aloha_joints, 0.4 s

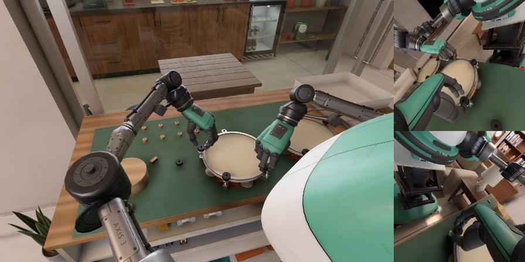R joints 109 48 -78 104 126 -85 -64, 474 -89 84, -1 -1 -100, -52 85 0, 20, tips 15 30 125, 25 63 126, 6 67 126, -10 40 66, -21 39 59. L joints 116 30 -86 65 129 -94 -80, 601 98 98, -1 1 -100, 50 86 0, 21, tips 15 -29 124, 24 -64 125, 6 -66 125, -10 -43 56, -22 -42 51. Torso joints 113. Base. Camera 112 214 569, 75 -16 -64, -22 -98 -1
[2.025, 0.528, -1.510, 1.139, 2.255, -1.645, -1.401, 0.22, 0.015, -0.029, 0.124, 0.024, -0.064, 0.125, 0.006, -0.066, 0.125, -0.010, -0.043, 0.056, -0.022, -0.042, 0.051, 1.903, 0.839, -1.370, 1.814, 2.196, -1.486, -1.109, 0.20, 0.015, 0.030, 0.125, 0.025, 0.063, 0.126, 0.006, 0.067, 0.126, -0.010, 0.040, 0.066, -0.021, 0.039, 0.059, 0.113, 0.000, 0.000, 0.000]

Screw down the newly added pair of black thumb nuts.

[2.156, 0.832, -1.652, 1.657, 1.987, -1.063, -0.415, 0.33, 0.015, -0.023, 0.124, 0.024, -0.070, 0.125, 0.007, -0.070, 0.126, -0.010, -0.041, 0.063, -0.021, -0.040, 0.054, 2.002, 1.096, -1.455, 2.188, 1.795, -1.074, -0.117, 0.00, 0.017, 0.052, 0.116, 0.021, 0.051, 0.121, 0.006, 0.052, 0.120, -0.010, 0.040, 0.061, -0.021, 0.040, 0.055, 0.112, 0.000, 0.000, 0.001]
